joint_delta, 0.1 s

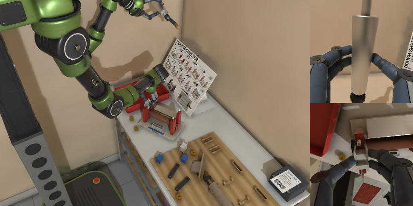R joints -18 15 73 40 -92 83, 502 -9 142, 0 0 -100, 42 -91 0, 18, tips 0 -17 144, 12 18 146, -12 18 146. L joints -7 19 128 5 -108 -4, 658 122 590, 95 -25 -17, -17 4 -99, 29, tips 0 24 144, 12 -22 146, -12 -22 146. Torso joints 830. Base. Camera -94 -996 1223, 39 61 -69, 84 -55 0

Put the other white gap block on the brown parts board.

R518490604520421552485t500512495i500488496m500490496 L500501500499499500485t500470486i500524491m500525489 B500500500
